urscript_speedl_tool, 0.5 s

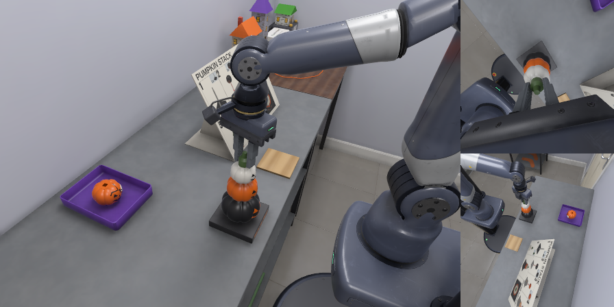R 46 425 512, 0 100 0, -74 0 67, 25. Base. Camera 630, 2 63 78, 100 -3 0

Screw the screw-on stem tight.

speedl(in_tool([0.000, -0.001, 0.001, 0.00, 0.00, 1.48]), a=5)
rq_move(226)
set_base([0.000, 0.000, 0.000])
